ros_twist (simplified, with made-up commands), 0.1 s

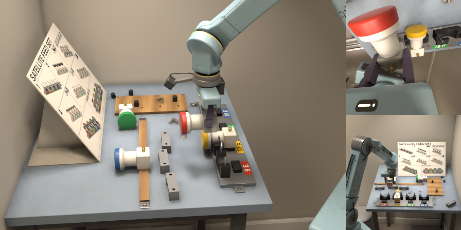R 518 110 146, 0 -1 -100, 70 -72 1, 43. Base. Camera -3 929 692, 53 -69 -49, -80 -61 -1

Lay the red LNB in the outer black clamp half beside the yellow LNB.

twist: {linear: {x: -0.221, y: -0.038, z: -0.047}, angular: {x: 0.00, y: -0.03, z: -0.15}}
gripper: {position: 0.033}
cmd_vel: {linear: {x: 0.000, y: 0.000}, angular: {z: 0.00}}
